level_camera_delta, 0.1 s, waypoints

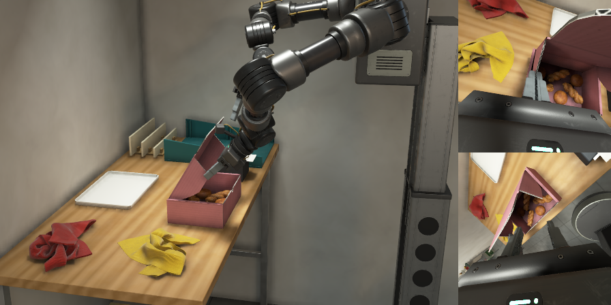R 35 549 1925, -36 91 -21, 70 41 59, 49. L -62 660 1714, -70 70 15, 20 -1 98, 2. Base. Camera 828, 0 33 95, 100 0 0

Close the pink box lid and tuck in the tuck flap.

R479471481486520487505 L499501500500500498501 B500500500
